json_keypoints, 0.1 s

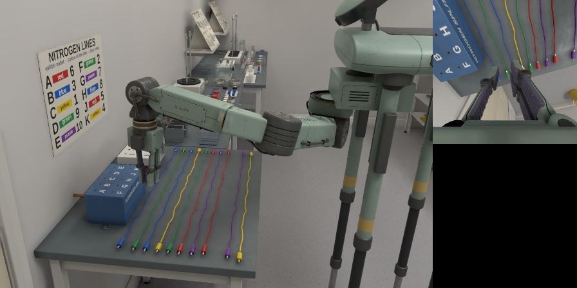R 737 247 928, 0 4 -100, -95 32 1, 22. Base. Camera 417 1201 1443, 12 -91 -38, -99 -14 1
{"arm": {"points": [737.1, 242.7, 1047.8, 757.0, 240.3, 927.6, 717.2, 253.8, 928.1]}, "base": [0.0, 0.0, 0.000]}

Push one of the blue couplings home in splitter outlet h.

{"arm": {"points": [761.9, 287.5, 1018.0, 783.2, 291.0, 898.1, 741.7, 297.0, 898.3]}, "base": [0.0, -0.2, 0.000]}
